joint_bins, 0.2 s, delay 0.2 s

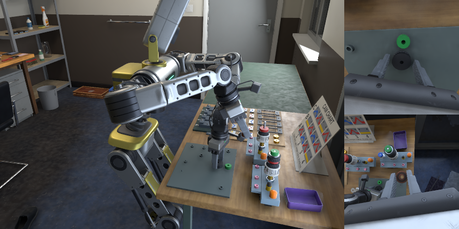R joints 131 67 -114 120 -86 72 38, 447 -252 279, 45 12 -88, 26 -96 0, 25. L joints 98 -7 -120 92 -82 60 81, 342 -80 28, 0 0 -100, -23 -97 0, 55. Torso joints 357. Base. Camera 472 -1044 703, -29 86 -43, 95 32 -2

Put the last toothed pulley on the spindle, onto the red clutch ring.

128 128 128 128 128 128 128 30 128 128 128 128 128 128 128 128 128 128 128 128
